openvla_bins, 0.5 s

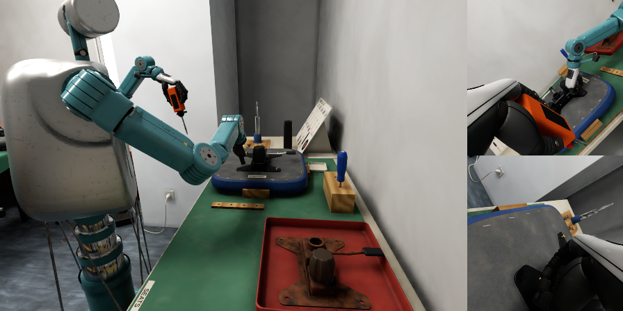R 42 35 1128, 32 90 31, -2 -32 95, 0, tips 17 38 106, 19 52 108, 7 44 65. L -253 -241 1212, 25 93 26, -93 16 33, 36, tips 16 -22 124, 21 -72 126, 4 -73 125. Base. Camera 492, -5 -95 -32

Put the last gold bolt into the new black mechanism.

124 138 130 128 128 128 0 128 128 128 128 128 128 128 128 128 128 128 128 128 128 128 56 128 128 128 128 128 128 128 128 128 128 128 128
